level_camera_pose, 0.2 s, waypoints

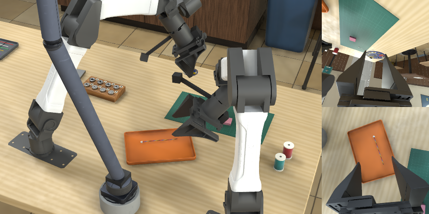R 43 929 1137, -60 80 3, 2 -2 100, 75. L 87 893 1347, 55 83 -8, 8 4 100, 43. Camera 1007, 0 61 79, 100 0 0
R511732534440580503502498600075 L522723587555583492508504600043

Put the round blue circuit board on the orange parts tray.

R522731538442580512513495599075 L515724586551586490511504599033
